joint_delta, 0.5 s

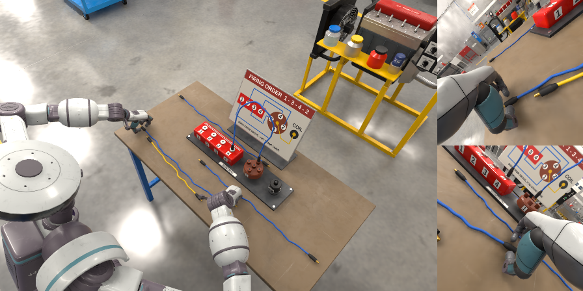R joints 73 51 -69 115 32 -66 48, 688 -157 6, 6 -8 -100, 96 29 3, 15, tips 24 34 133, 26 83 135, 8 54 93. L joints 38 81 -36 108 45 -44 41, 633 546 7, 3 9 -100, -100 -5 -3, 15, tips 24 -33 133, 26 -83 135, 9 -55 93. Torso joints 483. Base. Camera 173 -640 1369, 41 46 -79, 75 -66 0

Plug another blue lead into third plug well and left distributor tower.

R491496498490491510500501t500500500i499501500m500500500 L496489497492489504501499t500500500i500500500m500500499 B500500500
